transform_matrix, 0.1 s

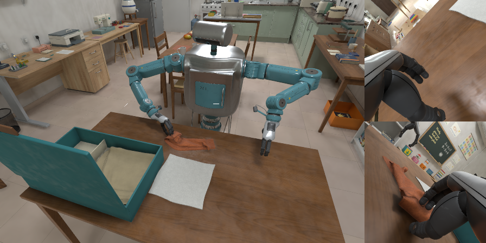R 477 -171 830, 24 44 -87, 42 76 50, 37, tips 15 21 125, 21 73 126, 4 73 126. L 529 347 902, 0 0 -100, -100 0 0, 64, tips 15 -7 124, 21 -86 125, 4 -86 126. Base. Camera 1305 206 1592, -75 -26 -60, -31 95 -2
right matrix: -0.874 0.421 0.243 0.477 0.486 0.756 0.439 -0.171 0.001 0.501 -0.865 0.830; gripper: 0.037; thumb: 0.015 0.021 0.125; index: 0.021 0.073 0.126; middle: 0.004 0.073 0.126
left matrix: -0.003 -1.000 0.000 0.529 -1.000 0.003 0.001 0.347 -0.001 0.000 -1.000 0.902; gripper: 0.064; thumb: 0.015 -0.007 0.124; index: 0.021 -0.086 0.125; middle: 0.004 -0.086 0.126
base: 0.000 0.000 0.000

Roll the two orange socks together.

right matrix: -0.878 0.414 0.239 0.479 0.478 0.760 0.441 -0.169 0.001 0.501 -0.865 0.830; gripper: 0.039; thumb: 0.015 0.020 0.125; index: 0.021 0.074 0.126; middle: 0.004 0.074 0.125
